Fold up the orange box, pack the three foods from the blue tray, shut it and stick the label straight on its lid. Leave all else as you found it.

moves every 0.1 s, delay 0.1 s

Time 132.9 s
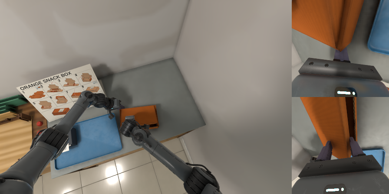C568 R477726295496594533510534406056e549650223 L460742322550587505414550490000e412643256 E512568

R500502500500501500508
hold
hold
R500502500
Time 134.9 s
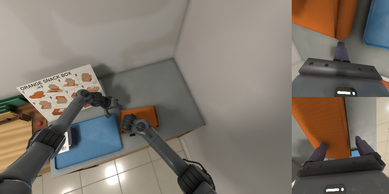C568 R478729289499599512513512402092e543649225 L454739323550587506414550490000e409642256 E512568

R500513499499500500500 L459474497506506509506
R500512500 L466481484510511515507
R501511499e498497508 L473486475511514518500
R501511499e499497508 L475486475512515519508
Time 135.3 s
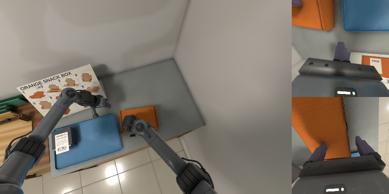C568 R478733289499599511513511402092e542648226 L437728320535593511406535505000e394640247 E512568

Re497498505 L475486475512516519500
R501508498 L475486474512516518509
R501492498 L475486474513515518500
R502474498497500500492 L474487472513515519503
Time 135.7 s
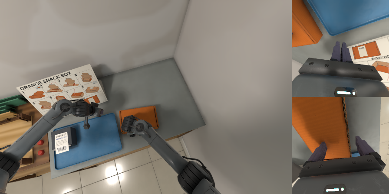C568 R478733289498599513513513402092e543647228 L426722309511597524405503532008e378633234 E512568

R507465506498503502500 L474489469512515518500
R516470513498507504478 L473492467512514518500
R523482517498510506500 L474496465510512516500
R526493518499512506500 L476499465509510513500
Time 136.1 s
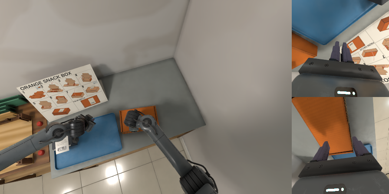C568 R483720292494599510505511401070e545649224 L415717294491591540418470550011e363619225 E512568

R527497520499512506486 L477501466509510512504
R527497521499512507500 L475502465509510512500e496495486
R527497521499512507486 L475502464509509512500e501504478
R529497522499513507500 L473503460510510514500
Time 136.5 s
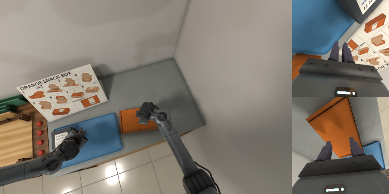C568 R495718301486599510486508401049e547650221 L404718277482583553434450556015e358610220 E512568

R532497525499515508493 L470503457511511515503
R530498523500514508500 L469503455511512516500
R523498518500510506500 L469503454511512516500
R514499510500506503500 L470505454512512516500e515514461
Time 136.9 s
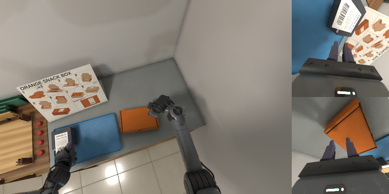C568 R508717311477596513465504406036e547650222 L391719257476569568458429557018e360613209 E512568

L470508456512512516500e521514450
L476515469508509512500e522514456
R500500500 L485521491504504506503e519515477
R500499502500500500500 L493517506502501502500e513513493
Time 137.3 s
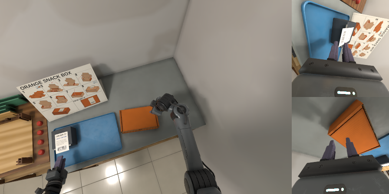C568 R510717313476596513462503408036e548650223 L380724241475554580483416551018e368619191 E512568

R500499502 L498508506500500501500
hold
hold
hold
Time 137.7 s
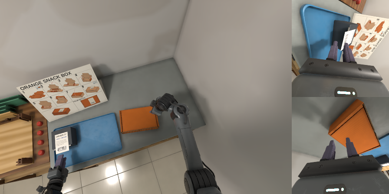C568 R510717313475596513462503408036e548650223 L379728243475553581484415551021e371622189 E512568

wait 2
L499502505
L497505510
L496505513
L497503513
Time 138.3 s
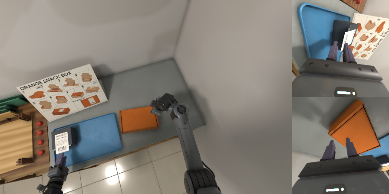C568 R510717313475596513462503408036e548650223 L378729245475553581484415551021e371623190 E512568

L496502513
L496501513
L498500508
hold
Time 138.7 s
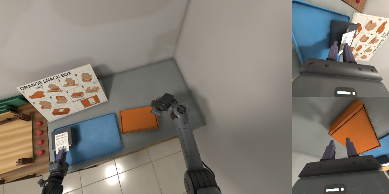C568 R510717313475596513462503408036e548650223 L376730251475553581484415551021e371623193 E512568

hold
L500500500500501500479
hold
hold
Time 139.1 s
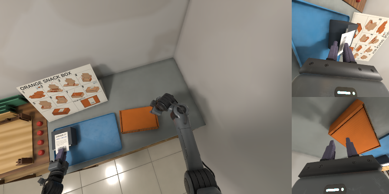C568 R510717313476596513462503408036e548650223 L376730252475553581484415551021e371623193 E512568

hold
hold
hold
hold
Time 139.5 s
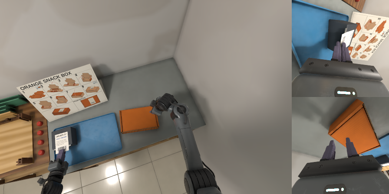C568 R510717313475596513462503408036e548650223 L376729252475552582485415550005e371623193 E512568

hold
L500503500
L500498499
L500491498
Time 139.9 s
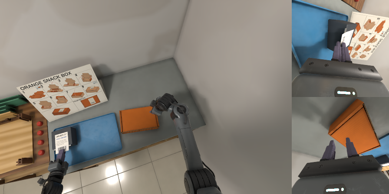C568 R510717313475596513462503408036e548650223 L376729252475551582485414549004e371624193 E512568

L501488496
L502487493
L502479494
L500473498
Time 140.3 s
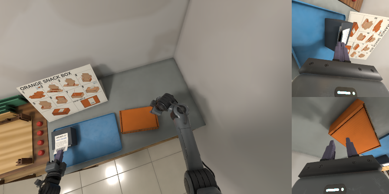C568 R510717313476596513462503408036e548650223 L377723251475553581484415550000e367618193 E512568

L500470498
L501472498
L500483499
hold
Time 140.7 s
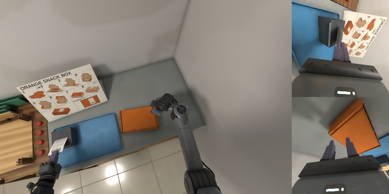C568 R510717313475596513462503408036e548650223 L377710249475554581484416551000e360609196 E512568

hold
hold
L512500506
L526499512
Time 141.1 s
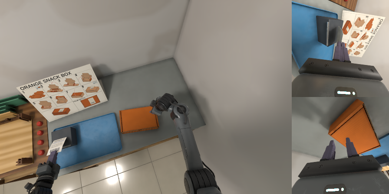C568 R510717313475596513462503408036e548650223 L377709249475553581484415551000e360608196 E512568

L542500518500502500500e511516491
L551500523e516522489
L555499525500502500500
L557499526500503500500e525529490
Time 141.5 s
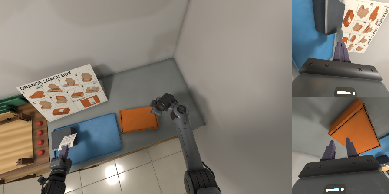C568 R510717313475596513462503408036e548650223 L393709257477553581485415551000e365615193 E512568

L557499525500503500500e530530487
L555499524501502499500
L555499525501502499500
L556500525500503500500
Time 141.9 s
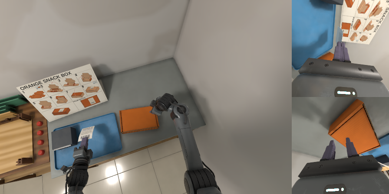C568 R510717313476596513462503408036e548650223 L418708269479553582487415551000e378629189 E512568

L556500525499503500500
L556499525500503500500
L555499525500503500500
L555499524
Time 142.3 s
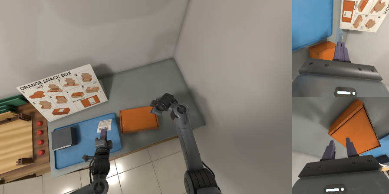C568 R510717313476596513462503408036e548650223 L443708280483553583489415552000e396643191 E512568

L554499523500502500500
L553500522e544517518
L550501518500502500500
L548502515
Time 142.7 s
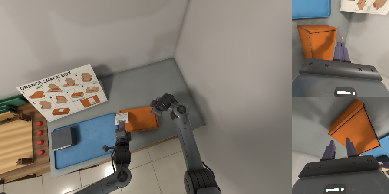C568 R510717313476596513462503408036e548650223 L468708291485553583491415552000e416652198 E512568

L545504512
L542505510
L532510506
L521517501
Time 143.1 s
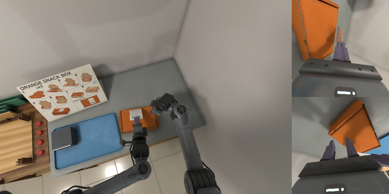C568 R510717313476596513462503408036e548650223 L488709297486553584492415552000e436655204 E512568

L510522495
L504523490
L502524488
L502524489
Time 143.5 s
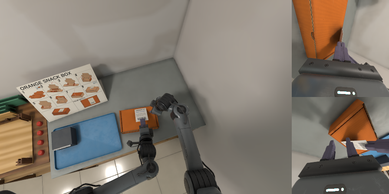C568 R510717313476596513462503408036e548650223 L494718296486553584491415552000e444655206 E512568

L501520493
L500514496
L500508498
R500500500
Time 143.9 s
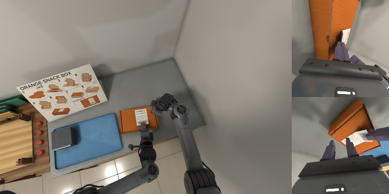C568 R510717313476596513462503408036e548650223 L495727292486553584492415552000e447654206 E512568

hold
hold
R489503498
R476507495500499500500
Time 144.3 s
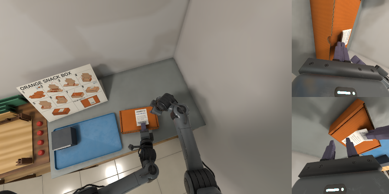C568 R510717313475596513462503408036e548650223 L495728292486553584491415552000e447654206 E512568

R462511492500498500500
R455515492 L499500500500500500512
R463518493500499500500
R478520495500499500500
